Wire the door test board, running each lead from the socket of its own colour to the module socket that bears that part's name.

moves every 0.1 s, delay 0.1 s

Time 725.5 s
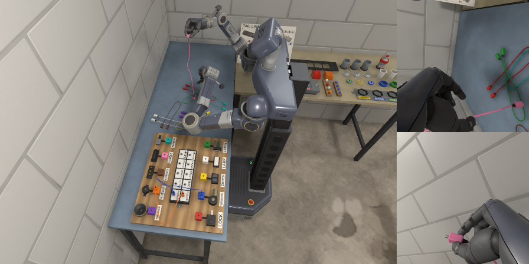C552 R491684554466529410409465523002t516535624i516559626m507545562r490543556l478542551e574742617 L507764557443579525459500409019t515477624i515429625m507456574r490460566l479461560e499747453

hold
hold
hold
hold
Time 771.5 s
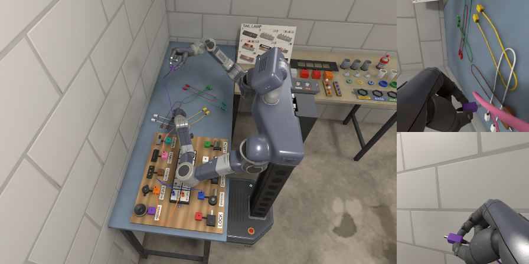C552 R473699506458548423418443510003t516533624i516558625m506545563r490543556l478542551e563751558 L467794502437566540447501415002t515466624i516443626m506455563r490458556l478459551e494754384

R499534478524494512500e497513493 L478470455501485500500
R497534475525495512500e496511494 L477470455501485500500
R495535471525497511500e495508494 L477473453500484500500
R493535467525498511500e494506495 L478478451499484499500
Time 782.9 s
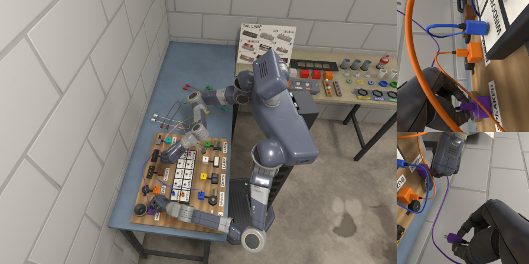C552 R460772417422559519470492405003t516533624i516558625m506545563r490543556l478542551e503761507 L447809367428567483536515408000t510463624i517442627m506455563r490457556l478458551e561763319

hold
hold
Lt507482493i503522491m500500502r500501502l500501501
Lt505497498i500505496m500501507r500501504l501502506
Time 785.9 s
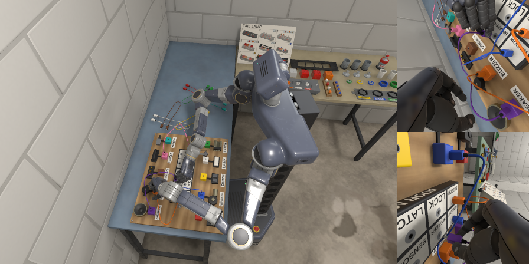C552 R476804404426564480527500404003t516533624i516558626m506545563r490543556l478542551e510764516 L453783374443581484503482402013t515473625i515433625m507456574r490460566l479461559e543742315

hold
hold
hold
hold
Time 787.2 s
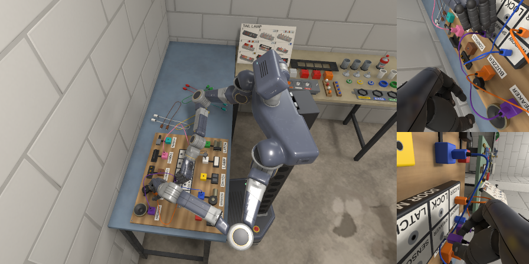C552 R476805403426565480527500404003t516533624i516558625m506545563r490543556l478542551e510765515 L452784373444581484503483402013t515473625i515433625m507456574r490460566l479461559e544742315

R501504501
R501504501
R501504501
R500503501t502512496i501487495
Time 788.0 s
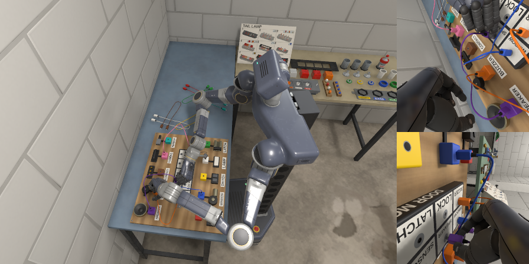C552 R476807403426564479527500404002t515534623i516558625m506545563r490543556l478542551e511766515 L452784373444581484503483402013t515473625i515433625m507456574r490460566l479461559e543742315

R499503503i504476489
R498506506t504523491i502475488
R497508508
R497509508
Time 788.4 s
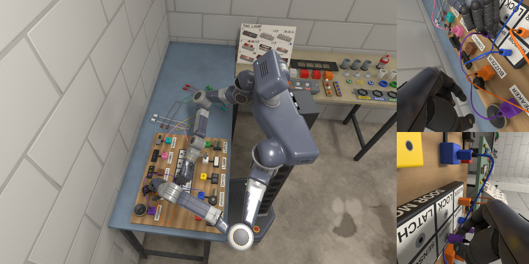C552 R476808403426564479527500404001t514535623i516558625m506545563r490543556l478542551e511766516 L453784373444581484503483402013t515473625i515433625m507456574r490460566l479461559e543742315

R497511507501501500500
R497512507
R497511506t503522491i505474488
hold
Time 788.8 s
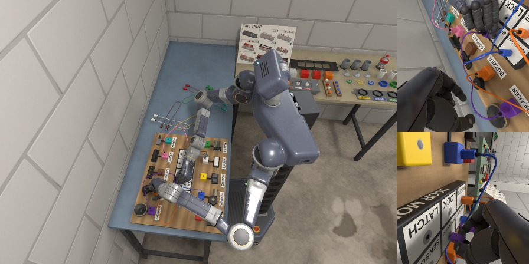C552 R476809405426563478528499404001t514536623i516559626m506545563r490543556l478542551e513767517 L453783373444581484503483402013t515473625i515433625m507456574r490460566l479461559e543742315

hold
hold
hold
R498503504
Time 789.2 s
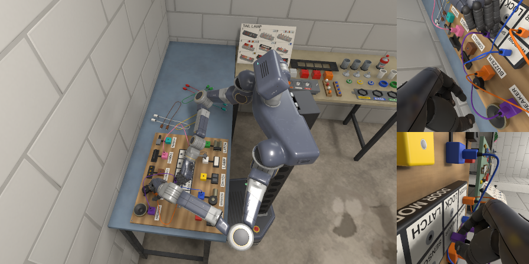C552 R475809405426564478528499404001t513537623i516560626m506545563r490543556l478542551e513767517 L453784373444581484503483402013t515473625i515433625m507456574r490460566l479461559e543742315

R500499502
R501497501
R501495500
hold
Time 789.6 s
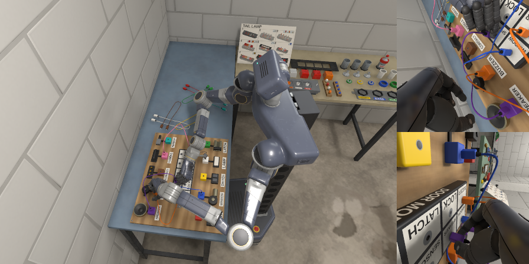C552 R475809404426564479527500404001t514536623i516559626m506545563r490543556l478542551e512767517 L452784373444581484502483402013t515473625i515433625m507456574r490460566l479461559e543742315

R502496501
L502499501
hold
R501499501
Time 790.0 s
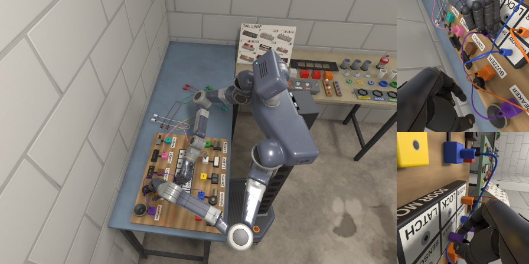C552 R475809404426565480526501404001t515536623i516559626m506545563r490543556l478542551e512767516 L452784373444581484502483402013t515473625i515433625m507456574r490460566l479461559e544742315

hold
R502499502500500500500
hold
R501499501t502522491
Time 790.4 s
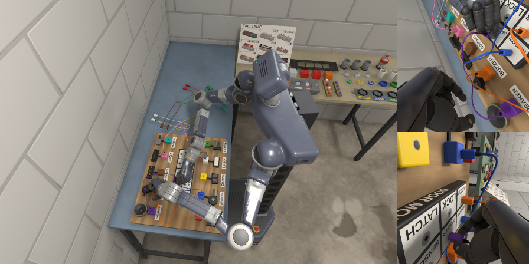C552 R475809404426565480527500404001t515536623i516559626m506545563r490543556l478542551e512767516 L453784373444581484503483402013t515473625i515433625m507456574r490460566l479461559e544742315

hold
hold
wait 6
Rt501513496i502485495
Rt500501500i500499500
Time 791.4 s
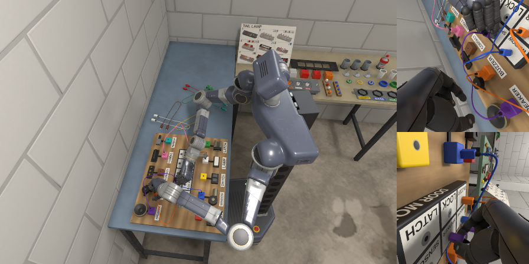C552 R475809404426565480527500404001t514536623i516559626m506545563r490543556l478542551e512767516 L452784373444581484503483402013t515473625i515433625m507456574r490460566l479461559e544742315

Rt500499500i500501500
Rt500498500i500502500
Rt500497499i500503499
Rt500494500i499505499m500500502r500499502l500499501
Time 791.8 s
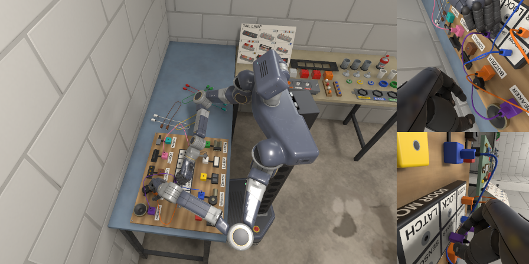C552 R475809404426565480527500404005t514534624i516562626m506545563r490543556l478542551e512767516 L452784373444581484503483402013t515473625i515433625m507456574r490460566l479461559e544742315

Ri499505499m500499505l500498503
Rt501496501m500497506r500498506l501498506
Ri500501500m500499507r500499504l500499503
hold
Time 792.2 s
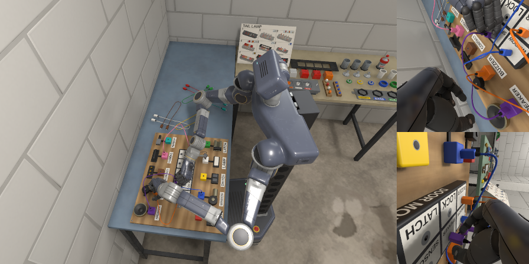C552 R475808404426565480527500404012t515528624i515567625m506543568r490541560l478540555e512767516 L452784373444581484503483402013t515473625i515433625m507456574r490460566l479461559e544742315

Rm500501504r500500502l500500502
hold
Rm500500502r500500502
R503498501m500500502r500500502l501500502 L501499504501498499500
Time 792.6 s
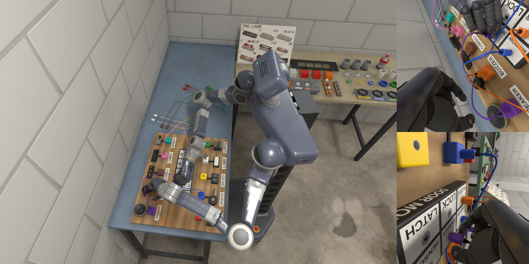C552 R475809404426565480527500404012t515528624i516567625m507543572r490541563l478540557e512767516 L452784373444581484503483402013t515473625i515433625m507456574r490460566l479461559e544742315

R508495503r500500502 L500498510503495498500
R516491505r500500502 L499496520507491495500
R525487505l500499501 L498495531512486492500
R533483504r500499501 L496494539514481490500e478500512
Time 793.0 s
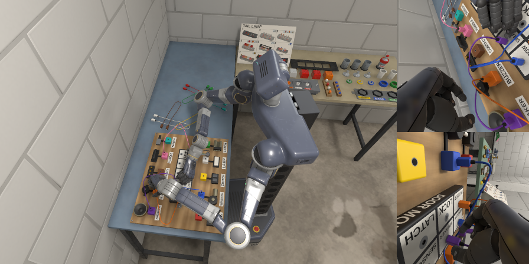C552 R480806405426565480527500404012t515528624i516567625m507543574r490541565l479540559e513767517 L452783380450586485512490401013t515473625i515433625m507456574r490460566l479461559e541742316

R540479502 L496493543516479489500e476497513
R543474500 L496493544517478489500
R542468499 L496494543517479488500
R533465500 L497494542518479487500
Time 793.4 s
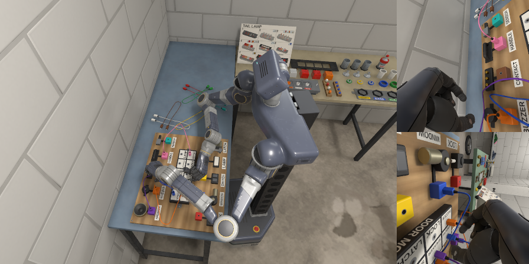C552 R498795406426564480527500404012t515528624i516567625m507543574r490540566l478539560e517772517 L450781399469595495543509410013t515473625i515433625m507456574r490460566l479461559e531741322

R517465505501500499500 L497494541518479487500e481506519
R496468512501500497500 L496495541518480487500e482505519
R475474519502500496500 L496495541519481487500e484508520
R466479527502500495500 L497495541519481486500e486512521
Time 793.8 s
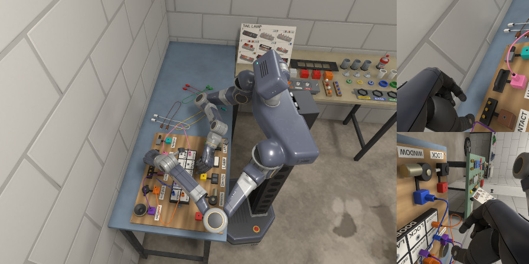C552 R501781409428567481527501404012t515528624i516567625m507543574r490540566l478539560e513770514 L449779418488598515571519432013t515473625i515433625m507456574r490460566l479461559e522744330

R469482534501502495500 L497495540518481485500e486512523
R478487542500505495500 L497496540518481485500e487511523
R491491549500507495500 L498496539519482485500e488512525
R501493553500509496500 L499496538519483485500e490513525
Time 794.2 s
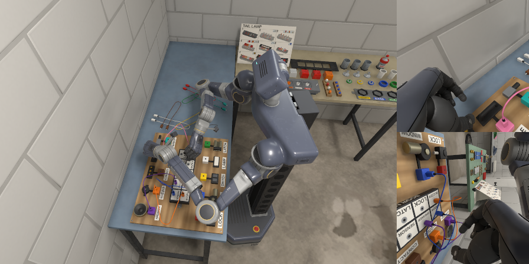C552 R489774426433572485522500402012t515528624i516567625m507543574r490540566l478539560e514757530 L448777436502591541590516460013t515473625i515433625m507456574r490460566l479461559e516749340

R506494555499510496500 L498496536517483485500
R508496556499510496500 L498497530515486488500
R508498556500511496500 L499498521511490492500
R510501553501511497500 L501498512506494495500
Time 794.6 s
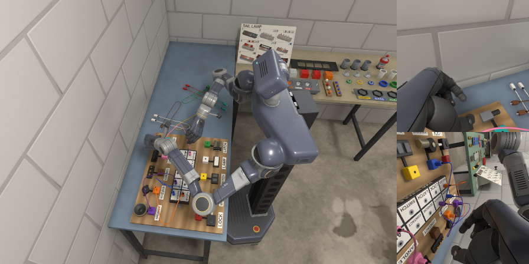C552 R491772451436576493507498400012t515528624i516567625m507543574r490540566l478539560e538752549 L447775452508577563599503484013t515473625i515433625m507456574r490460566l479461559e512754351

R513505549501510498500 L501499504503497498500
R513507542501508498500
R510507529502506499500 L502499499500500500500
R506505517502504500500 L501499499
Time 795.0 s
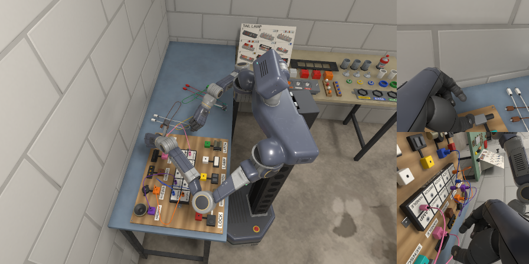C552 R496775472438578503494499400012t515528624i516567625m507543574r490540566l478539560e572746556 L447775455507574566599500489013t515473625i515433625m507456574r490460566l479461559e512756353

hold
R501500501
hold
hold
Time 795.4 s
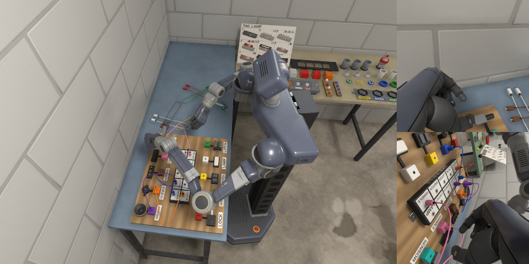C552 R497776475438578505492500400012t515528624i516567625m507543574r490540566l478539560e579744556 L446775455508574566599500488013t515473625i515433625m507456574r490460566l479461559e512756353

hold
hold
R501500499 L502499498
R501500498
hold
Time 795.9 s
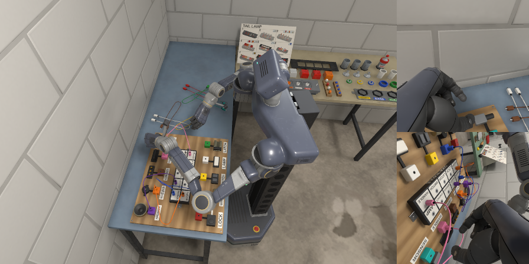C552 R497776475438578505492500400012t515528624i516567625m507543574r490540566l478539560e579744556 L447775454508575566599500488013t515473625i515433625m507456574r490460566l479461559e512756353

hold
hold
B499498498
B496491492
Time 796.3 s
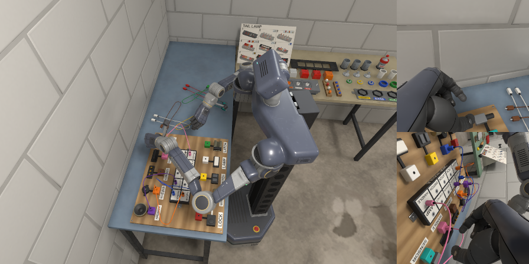C552 R497776474438578505491500400012t515528624i516567625m507543574r490540566l478539560e579745556 L447775454508575566599500488013t515473625i515433625m507456574r490460566l479461559e512756353

B492481484
R502500504499500500500 B488471475
B484461467
B480454460
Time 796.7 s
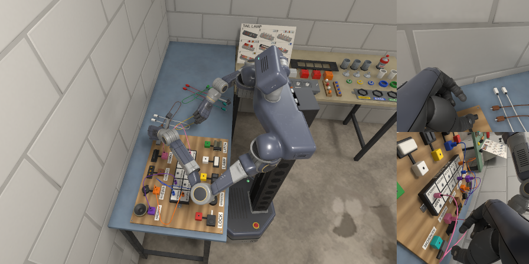C552 R503776489438578509486500401012t515528624i516567625m507543574r490540566l478539560e588744564 L451775472512574566598500482013t515473625i515433625m507456574r490460566l479461559e511756364

B477448455
B475445452
B474444451
B474444450
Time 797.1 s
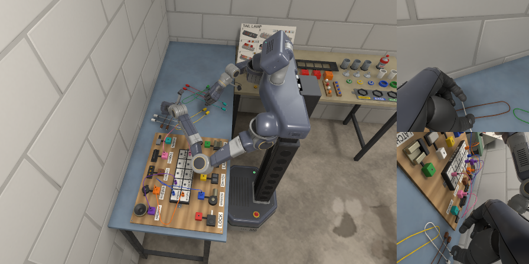C552 R521776526440578517472499404012t515528624i516567625m507543574r490540566l478539560e614744586 L467775516521575563595500469013t515473625i515433625m507456574r490460566l479461559e511756399

B476446452
B478450456
B480456461
B484463467
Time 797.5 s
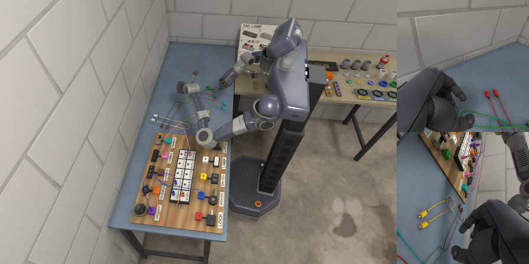C552 R541776556443578524460499408012t515528624i516567625m507543574r490540566l478539560e645744605 L487775553529575560590500457013t515473625i515433625m507456574r490460566l479461559e515756435

B488471475
B492481484
B496492492
hold
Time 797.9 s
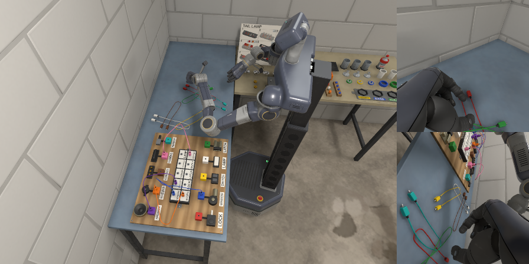C552 R557776573445578529452499412012t515528624i516567625m507543574r490540566l478539560e662745614 L502775575534575557586500449013t515473625i515433625m507456574r490460566l479461559e520756455

hold
hold
hold
hold
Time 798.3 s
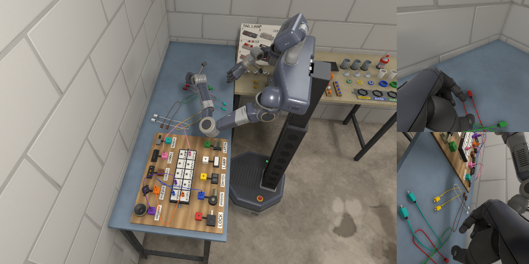C552 R555776572445578529452500412012t515528624i516567625m507543574r490540566l478539560e663745614 L501775574534574558586500449013t515473625i515433625m507456574r490460566l479461559e521756455

hold
hold
hold
L503508502
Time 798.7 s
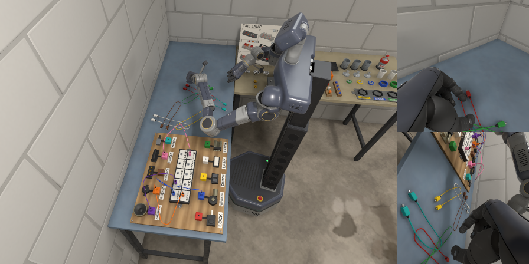C552 R556776573445578529452499412012t515528624i516567625m507543574r490540566l478539560e664744614 L502775575534575557586500449013t515473625i515433625m507456574r490460566l479461559e520756456

L506519509500501500500
L511533517
L513545523500501500500e510516519
L515550526501502500500e511515522
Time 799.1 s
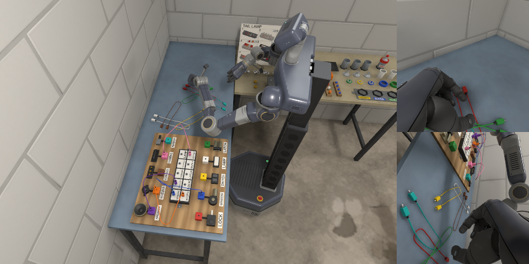C552 R556776573445578529452499412012t515528624i516567625m507543574r490540566l478539560e664744614 L505786580535575557585500448013t515473625i515433625m507456574r490460566l479461559e523759459

L514548524501502500500e512514522
L511537517e510510519
L508524510
L504511504500500500500
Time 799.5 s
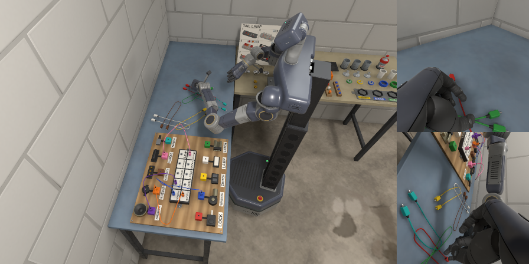C552 R556776573445578529452499412012t515528624i516567625m507543574r490540566l478539560e664744614 L510805590536574556584500446013t515473625i515433625m507456574r490460566l479461559e527765468

hold
L500498499
hold
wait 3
L500498499
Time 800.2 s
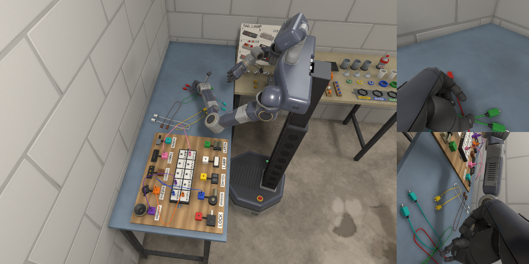C552 R556776573445578529452499412012t515528624i516567625m507543574r490540566l478539560e664744614 L511807591536574556584500446013t515473625i515433625m507456574r490460566l479461559e528766470

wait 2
L501500499
hold
L503501502
L505503506
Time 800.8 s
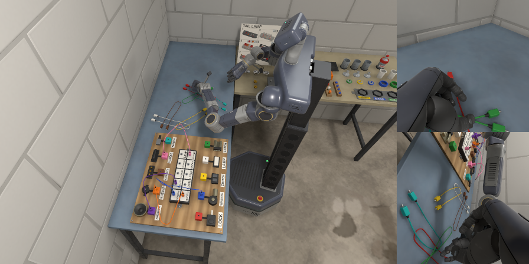C552 R556776573445578529452499412012t515528624i516567625m507543574r490540566l478539560e664744614 L510806591536574556584500446013t515473625i515433625m507456574r490460566l479461559e528766470

L510508513501501501500
L514513520
L516515522
L514516519500500500500
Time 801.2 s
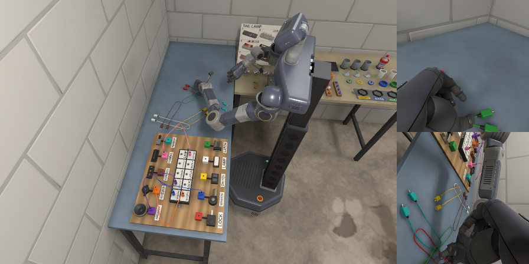C552 R556776573445578529452499412012t515528624i516567625m507543574r490540566l478539560e664744614 L514810597537574556583501445013t515473625i515433625m507456574r490460566l479461559e530766476

L510517513
L506516507
L504512504
L503509502
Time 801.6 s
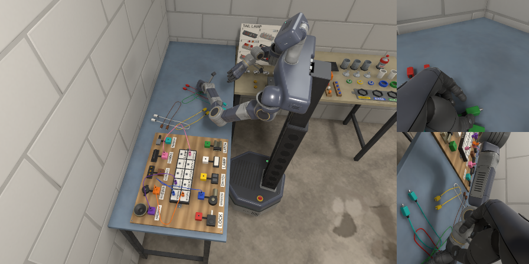C552 R556776573445578529452499412012t515528624i516567625m507543574r490540566l478539560e664744614 L519818604537574556583500445012t516472624i515433625m507456574r490460566l479461559e534767484

L503506500
L501501499t498501500
hold
Lt498501500
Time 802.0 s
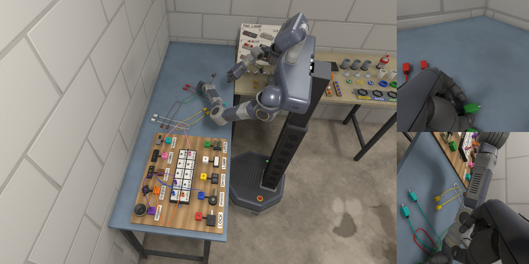C552 R556776573445578529452499412012t515528624i516567625m507543574r490540566l478539560e664745614 L519821605537574556583500445012t516472624i515433625m507456574r490460566l479461559e536768485

hold
hold
Lt499501500
Lt499496500i500504500
Lt500495500
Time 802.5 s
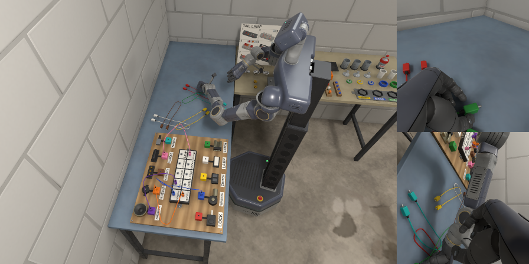C552 R556776573445578529452499412012t515528624i516567625m507543574r490540566l478539560e664744614 L519820605537574556584500445012t515472624i515433625m507456574r490460566l479461559e536768485

Li500504500
Lt500495500i500505500
Lt500496500
Lt500496500i501505500
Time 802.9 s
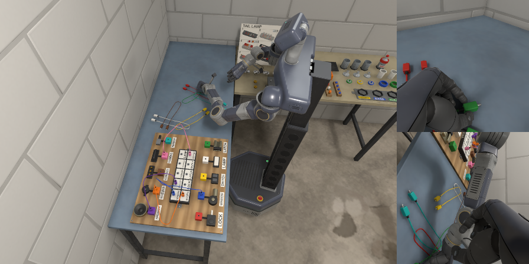C552 R556776573445578529452499412012t515528624i516567625m507543574r490540566l478539560e664744614 L519820605537574556583500445006t515468624i515438625m507456574r490460566l479461559e536768485

Lt499499500i500501500
Lt500493498i501507498m500500499r500500499l500500499
Lt501486495i502514495m500500497r500500497l500500497
Lt501484494i503516494
